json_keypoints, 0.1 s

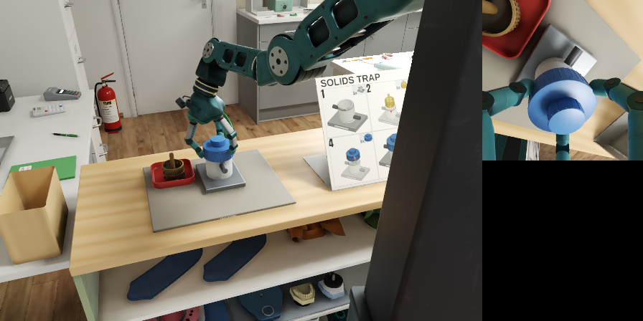R 484 338 968, 8 -20 -98, 39 -89 22, 76, tips 0 -47 152, 39 23 152, -40 23 152. Camera -412 241 1442, 86 3 -50, 3 -100 -2
{"arm": {"points": [473.9, 362.8, 1085.3, 465.0, 381.2, 957.7, 502.7, 295.7, 978.7], "thumb": [0.0, -46.8, 152.0], "index": [39.0, 22.5, 151.9], "middle": [-40.4, 23.3, 152.3]}}

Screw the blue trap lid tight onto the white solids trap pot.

{"arm": {"points": [485.3, 365.6, 1084.1, 485.9, 378.0, 958.0, 482.1, 299.2, 976.3], "thumb": [0.0, -24.5, 146.9], "index": [11.3, 6.9, 142.4], "middle": [-12.5, 5.4, 142.4]}}
